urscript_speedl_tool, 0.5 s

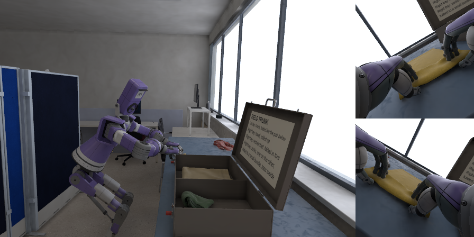R 17 521 1658, 38 90 18, 91 -41 11, 23, tips 15 28 124, 21 65 125, 4 67 125, -13 64 122. L 18 521 1795, 40 90 -17, -91 41 7, 22, tips 15 -29 124, 21 -67 125, 4 -67 125, -13 -64 122. Base. Camera 543, 0 12 99, 100 -3 0

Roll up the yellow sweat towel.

speedl(in_tool([-0.001, 0.002, 0.002, -0.17, -0.01, -0.03]), a=5) # right
rq_move(234) # right
set_thumb([0.000, 0.013, -0.004]) # right
set_index([0.000, -0.010, -0.004]) # right
set_middle([0.000, -0.005, -0.002]) # right
set_ring([0.000, -0.013, 0.000]) # right
speedl(in_tool([-0.001, -0.002, 0.003, 0.17, -0.01, 0.03]), a=5) # left
rq_move(226) # left
set_thumb([0.000, -0.009, 0.002]) # left
set_index([0.000, 0.009, 0.000]) # left
set_middle([0.000, 0.008, 0.000]) # left
set_ring([0.000, 0.004, 0.000]) # left
set_base([0.000, 0.000, 0.000])
